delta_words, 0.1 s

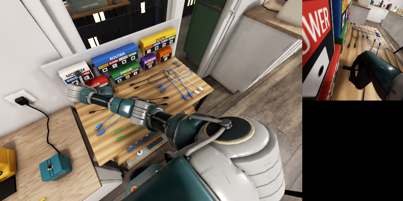R -261 616 439, -13 92 36, 95 0 32, 0, tips 16 38 106, 19 53 108, 7 45 62, -11 43 56, -22 42 51. Base. Head -34 57. Camera 663, 0 84 54, 100 0 0

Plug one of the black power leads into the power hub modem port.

R down 1 away 1 ccw 1t503507497i501493496m500500500r500500500l500500500 B500500500
